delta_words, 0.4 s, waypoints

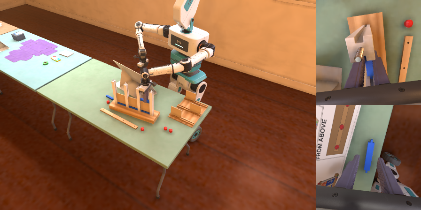R -138 1265 1871, 0 100 0, 51 0 86, 42. L -90 1154 1354, 0 100 1, -43 0 -90, 17. Base. Camera 1334, 0 66 75, 100 -1 0

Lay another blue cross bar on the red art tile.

R right 0 L down 4 tipaway 0 close 16 B500500500
